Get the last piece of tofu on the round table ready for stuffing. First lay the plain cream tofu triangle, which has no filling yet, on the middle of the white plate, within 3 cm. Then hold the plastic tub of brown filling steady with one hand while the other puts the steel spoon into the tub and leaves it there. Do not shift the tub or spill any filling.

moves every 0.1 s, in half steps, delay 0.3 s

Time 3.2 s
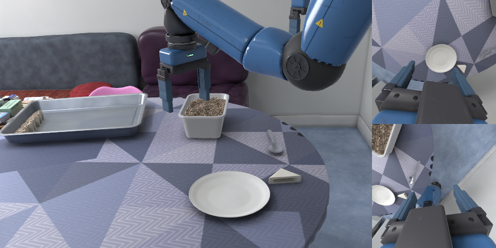C524 R588563540500600500580500560094e630530477 L496576453500600500580500560094e548539396

hold
R500502500 L500502500
R500512500e500512500 L500512500e500512500
R502524499e500526500 L500524500e500526500
R502534499e500536500 L502534499e500536500
R500542500e500540500 L500542500e502540499
R500550500e501542497 L500550500e502542499
R500546500e502542499 L500546500e502540499
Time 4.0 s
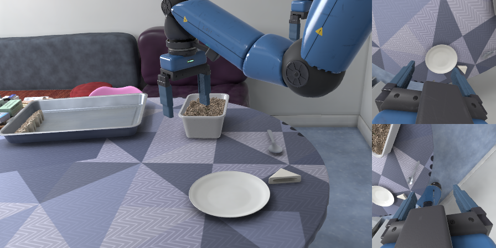C524 R588567540500600500580500560094e630533477 L496580453500600500580500560094e548541396

R500540500e500540500 L500538500e500540500
R500540500e500540500 L500540500e500540500
R500538500e500540500 L500538500e500540500
R500538500e500540500 L502538499e500540500
R500540500e500540500 L500540500e500540500
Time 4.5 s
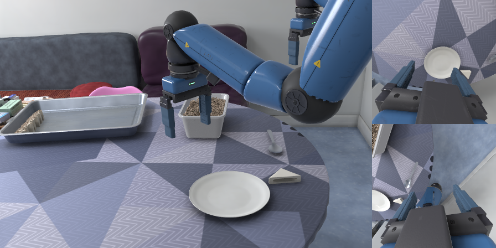C524 R588580540500600500580500560094e630544477 L496592453500600500580500560094e548553396

R502540499e500540500 L500540500e500540500
R501538497e500540500 L500538500e500540500
R499538498e500540500 L502538499e500540500
R500538500e500540500 L502538499e500540500
R500538500e500540500 L500538500e500540500
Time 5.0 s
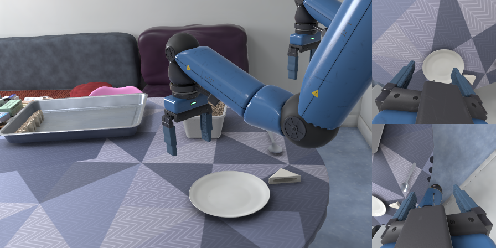C524 R588591540500600500580500560094e630555477 L496604453500600500580500560094e548564396

R500538500e500540500 L500538500e500540500
R500538500e500540500 L500538500e500540500
R500536500e500540500 L500536500e500540500
R500530500e499538503 L500530500e498540501
R500518500e499528503 L500518500e498530501
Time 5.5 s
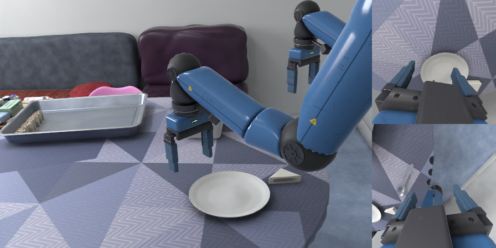C524 R588602540500600500580500560094e630567477 L496615453500600500580500560094e548575396

R502508499
hold
L501502497
R500500500
hold
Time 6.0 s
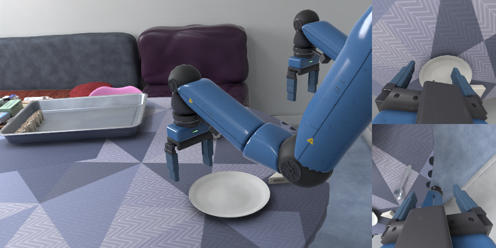C524 R588608540500600500580500560094e630575477 L496620453500600500580500560094e548584396

L503500501500498500468
L519502505500492500500
L540502510500482500500
L564504512500472500500
L582506516500464500500
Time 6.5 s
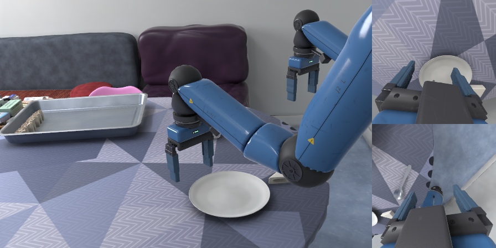C524 R588608540500600500580500560094e630575477 L497621453500600500579500561094e548583396

L591508520500460500500
L592508521500458500500
L593508519502456499500
L593506519502458499500
L592506521500458500500
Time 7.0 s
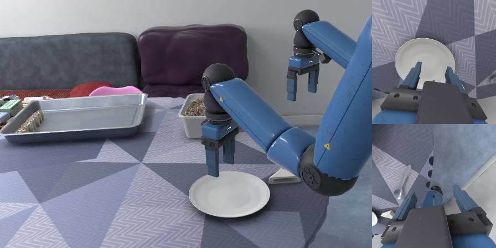C524 R588608540500600500580500560094e630575477 L517622457500600500556501583062e557587393

L591506520499458498500
L590508518501460497500
L584506519502462499500
L565504514502470499500
L544504509501480497500
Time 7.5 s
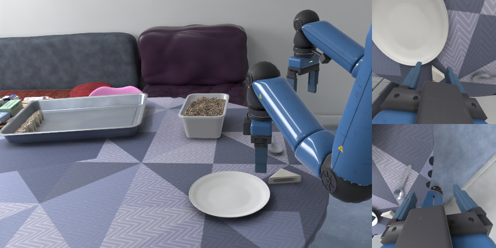C524 R588608540500600500580500560094e630575477 L541624462499600499522501598062e566588390

L521502504499490498500
L505500502
hold
hold
L500514500
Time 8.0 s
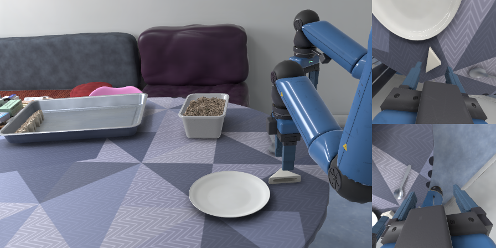C524 R588608540500600500580500560094e630575477 L556625465500600500498500600062e569589390

L500530500
L499540498502498499500
L499542498
L500538500
L500530500
L500516500
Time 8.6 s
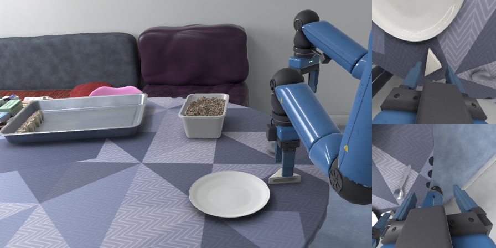C524 R588608540500600500580500560094e630575477 L556630466500600500498500600062e570589388

hold
hold
L502500499501500502469
hold
hold
